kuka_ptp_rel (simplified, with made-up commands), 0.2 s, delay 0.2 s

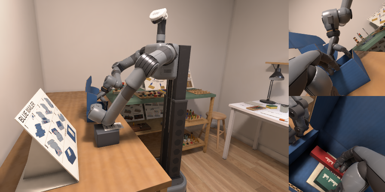R joints 53 39 -84 110 26 -79 98, 489 -11 51, -14 1 -99, 98 -10 -14, 54, tips 17 12 124, 27 81 125, 6 82 124, -16 82 121. L joints 62 60 -115 77 24 61 32, 504 146 62, 2 -62 -79, -1 79 -62, 64, tips 17 -6 124, 27 -87 125, 6 -87 125, -16 -87 121. Torso joints 750. Base. Camera 520 1146 452, -29 -92 -25, -95 29 4

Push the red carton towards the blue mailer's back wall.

R: PTP_REL {A1 -0.13, A2 -0.23, A3 -0.13, A4 -0.55, A5 -0.17, A6 0.33, A7 -0.06}
R: GRIP(53.9)
L: PTP_REL {A1 -0.01, A2 -0.07, A3 -0.02, A4 -0.15, A5 0.02, A6 0.10, A7 0.05}
L: GRIP(49.4)
